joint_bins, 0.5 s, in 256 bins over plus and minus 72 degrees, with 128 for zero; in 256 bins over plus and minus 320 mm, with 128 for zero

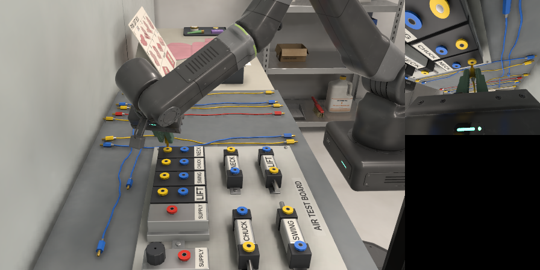R joints -25 59 60 -27 85 137, 640 101 99, -14 -56 -82, 97 -24 0, 12. Torso joints 454. Base. Camera 571 898 524, -2 -88 -47, -100 2 0

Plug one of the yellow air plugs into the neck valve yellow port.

128 131 128 128 125 129 0 128 128 128 128
